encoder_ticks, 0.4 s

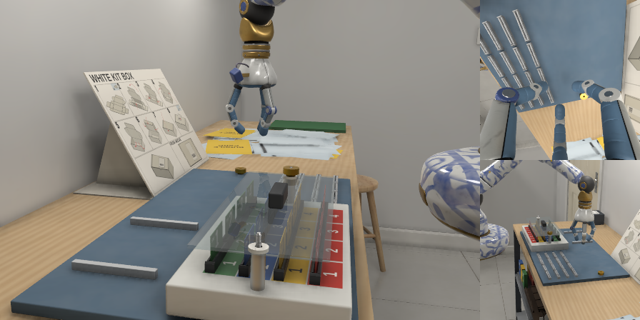R joints -5 44 -38 87 29 59 5, 550 -177 151, -1 0 -100, 71 -71 0, 44, tips 0 -30 147, 26 15 146, -26 15 147. Torso joints 521. Base. Camera 360 818 298, 21 -95 -21, -97 -22 2
1991,2553,1618,3039,2383,2722,2103,44,0,-30,147,26,15,146,-26,15,147,521,0,0,2048

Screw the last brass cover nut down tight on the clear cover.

2171,2680,1710,2804,2355,2781,1732,44,0,-30,147,26,15,147,-26,15,147,522,0,0,2048
